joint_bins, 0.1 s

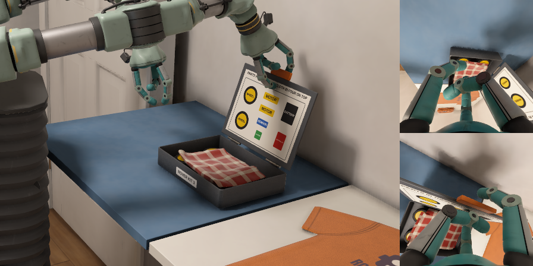R joints 102 3 -98 35 -115 77 -93, 786 -74 1024, 55 5 -83, 23 -97 9, 43, tips 0 28 102, 26 15 147, -27 15 147. L joints 104 27 -101 107 -112 80 116, 509 39 935, 21 -21 -96, 54 84 -7, 28, tips 0 -28 103, 7 -4 147, -26 -15 147. Torso joints 294. Base. Camera 94 -1545 1494, 30 88 -37, 95 -30 6

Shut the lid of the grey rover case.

128 128 128 128 128 128 128 77 128 128 128 128 128 128 128 128 128 128 128 128 128 128 128 128 51 128 128 128 128 128 128 128 128 128 128 128 128 128
